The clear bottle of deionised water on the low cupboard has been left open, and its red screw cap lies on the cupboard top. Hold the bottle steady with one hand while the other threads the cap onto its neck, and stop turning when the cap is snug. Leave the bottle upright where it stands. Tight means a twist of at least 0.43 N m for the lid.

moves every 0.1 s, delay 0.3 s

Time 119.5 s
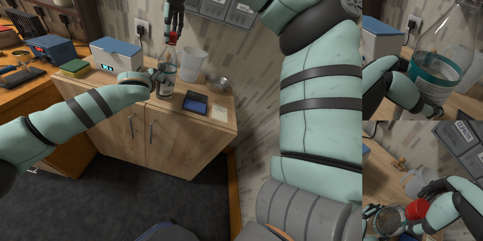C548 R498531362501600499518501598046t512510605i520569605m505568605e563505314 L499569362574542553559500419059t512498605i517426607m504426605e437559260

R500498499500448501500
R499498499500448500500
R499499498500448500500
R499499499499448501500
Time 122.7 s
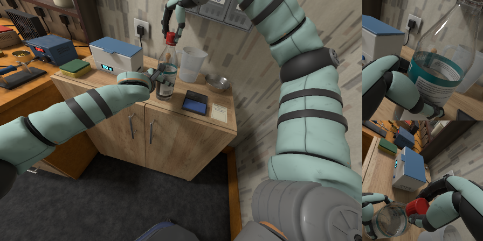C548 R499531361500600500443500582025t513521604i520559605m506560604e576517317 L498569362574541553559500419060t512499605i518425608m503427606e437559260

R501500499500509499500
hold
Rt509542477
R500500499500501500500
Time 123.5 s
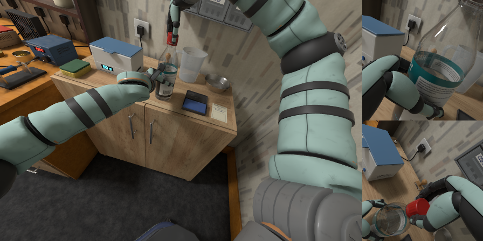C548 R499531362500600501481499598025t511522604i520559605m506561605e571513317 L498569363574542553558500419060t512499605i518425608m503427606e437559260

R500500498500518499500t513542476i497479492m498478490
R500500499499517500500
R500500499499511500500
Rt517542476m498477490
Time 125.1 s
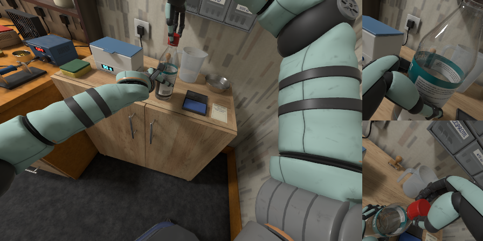C548 R499531361500600501541499591024t506522603i520557605m504562605e559503314 L499568362575542552557500418060t511499605i518426608m504426606e437559260

Rt499500500i500499500m500499500
Rt500499500i500501500m500501500 Lt506466497
Rt502499500i499502500m499501500
Rt503499500i499503500m500502500
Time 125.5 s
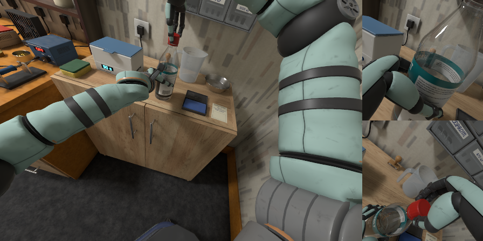C548 R499531361500600501541499591026t504521603i521557605m505562605e559503314 L499568362575542552557500418060t511499605i518426608m504426607e437559260

Rt502498500i499503500m500502500
Rt504489500i499509500m500508500
Rt505489501i499512500m500509500
Rt505493501i499511500m501506500
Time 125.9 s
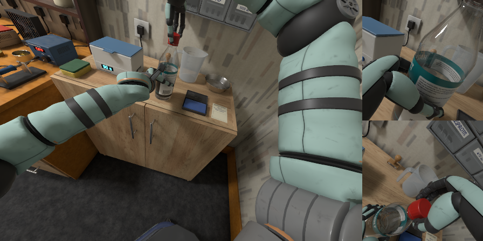C548 R499531361500600500542500591031t505519603i521561605m505565605e558503314 L499568362574542553558501419060t512499605i517426608m504426606e437559260

Rt504498501i500502500m501501500
R500494497t503495500i500502500m501504500 Lt501483500i500507500m500507499
R500487497t502493500i500503500m500505500 Lt499500500i501500500m501500500
R501478495501500500500t501494500m500503500 Lt500501500i500499500m500499500
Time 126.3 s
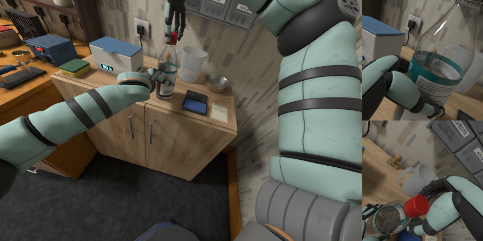C548 R499531361500600500542500591050t511510604i520573605m505573605e558503313 L499569362574541553559500419060t514499605i516426607m504426607e437559260

R503471491502500501500 Lt500501500i500499500m500499500
R505472487505500503500m500499500 L500498498t500500501i500499500m500498500
R507478484509500505500 Lt501500501i500498500m500498500
R509484482513500506500 Lt501506499i500488496m500487499
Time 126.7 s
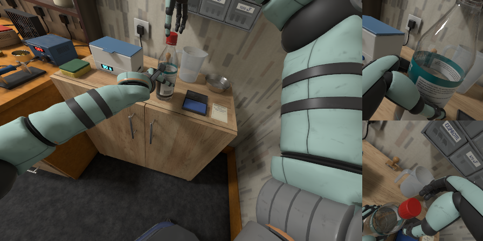C548 R500524360500600501542499591059t513504604i520575605m505577605e558500312 L499569362574541553559500419066t514503605i517423607m504424606e437559260

R510489480514500507500 Lt500512495i501479490m500477495
R510492478513500507500 Lt500517491i501474485m500479492
R511495475513500506500 Lt498514492i501485492m500489494
R511498476512500506500 Lt499505497i500497498m500497497
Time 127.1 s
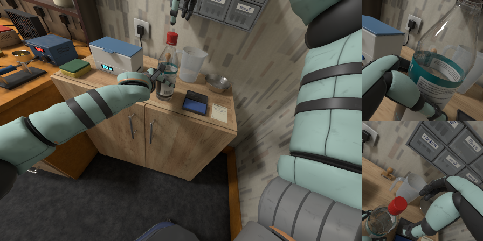C548 R503516354492598516543489590060t513503604i520575605m505576605e565497309 L499569362574541553559500419080t513509604i517415605m504415606e437559260

R509499480509500505500 Lt500499500i500504503
R505499487505500503500 L497497496i500505503
R502499494 L491495493
R500499497 L484492488
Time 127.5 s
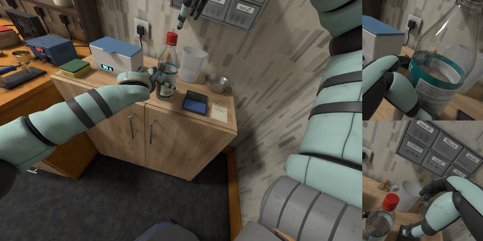C548 R508515344481591536544475586060t513503604i520576605m505576605e578498305 L498569362574541553559500419080t512522597i518398596m504400599e437559260

L479488483
L476486481e471496489
L475486481
L475486480
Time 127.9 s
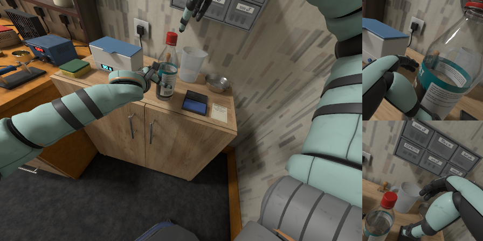C548 R508515343480591537545474586060t513503604i520576605m505576605e579498304 L492566358574541554559500419080t513521597i518401598m504400599e429560257

L475486480
L477487483
L482490487e482493489
L489493491
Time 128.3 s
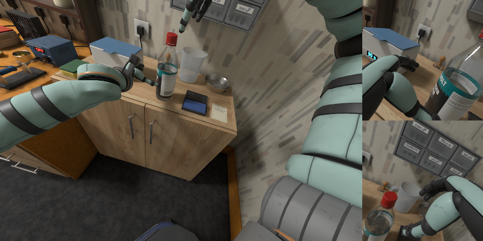C548 R508515343480591537544474586060t513503604i520576605m505576605e579498305 L483561351574541554559500419080t513521597i518401598m504400599e420559253

hold
hold
hold
hold
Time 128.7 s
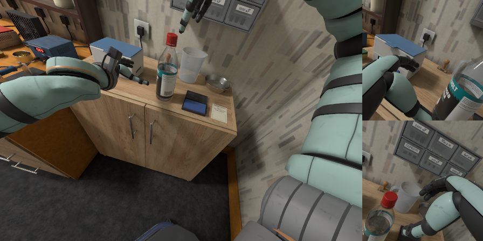C548 R508515343481591537544474586060t513503604i520576605m505576605e579498305 L476558347574541554559500419080t513521597i518401598m504400599e412556248

L500498498
hold
hold
hold
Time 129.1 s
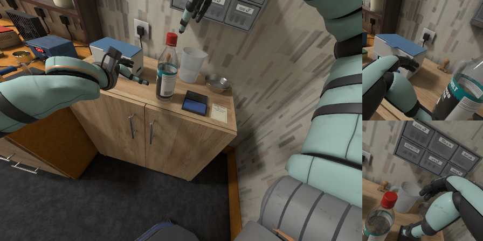C548 R508515343481591537545474586060t513503604i520576605m505576605e579498305 L476558347574541553559500419080t513521597i518401598m504400599e411556248

hold
hold
hold
hold
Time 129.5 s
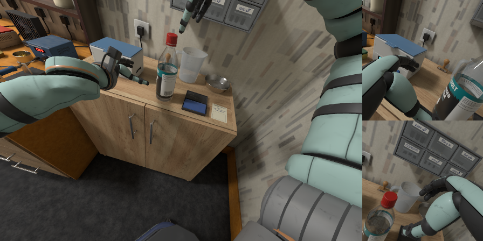C548 R508515343481591537545474586060t513503604i520576605m505576605e579498305 L476558346574541553559500419080t513521597i518401598m504400599e411556248

done
